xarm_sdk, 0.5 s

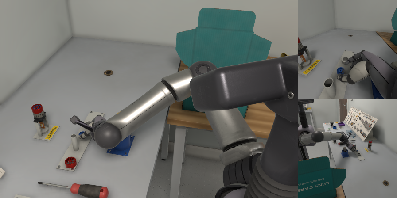R 575 -202 36, 71 10 -69, 13 -99 0, 23, tips 12 15 104, 13 63 105, 6 36 62, -8 33 55. Base. Camera 103 297 658, 36 -72 -60, -89 -45 1
arm.set_servo_cartesian([575.4, -202.2, 35.7, -179.7, -46.1, 7.4])
arm.set_gripper_position(237)
arm.move_thumb(12.5, 14.7, 104.3)
arm.move_index(12.8, 63.2, 105.5)
arm.move_middle(5.5, 36.4, 62.1)
arm.move_ring(-8.3, 33.4, 55.2)
base.move(0.0, 0.0, 0.0)

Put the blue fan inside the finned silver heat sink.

arm.set_servo_cartesian([582.8, -200.3, 22.8, -179.6, -46.1, 7.3])
arm.set_gripper_position(233)
arm.move_thumb(12.6, 14.8, 104.9)
arm.move_index(12.8, 63.7, 105.6)
arm.move_middle(5.5, 36.4, 62.2)
arm.move_ring(-8.3, 33.8, 54.7)
base.move(-0.1, 0.1, 0.0)
